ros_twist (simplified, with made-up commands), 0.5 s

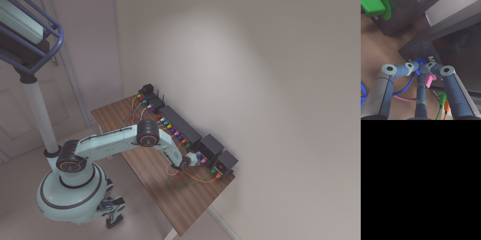R 631 -313 859, 86 -3 -50, 23 -87 43, 5, tips 0 -13 144, 4 2 140, -12 8 144. Base. Camera -31 -554 1889, 56 41 -72, 72 -67 18

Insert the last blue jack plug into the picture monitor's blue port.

twist: {linear: {x: -0.013, y: 0.000, z: 0.003}, angular: {x: 0.00, y: 0.00, z: 0.00}}
gripper: {position: 0.000}
thumb: {thumb_x: 0.000, thumb_y: -0.036, thumb_z: 0.019}
index: {index_x: 0.024, index_y: 0.015, index_z: 0.019}
middle: {middle_x: -0.043, middle_y: 0.027, middle_z: 0.031}
cmd_vel: {linear: {x: 0.000, y: 0.000}, angular: {z: 0.000}}
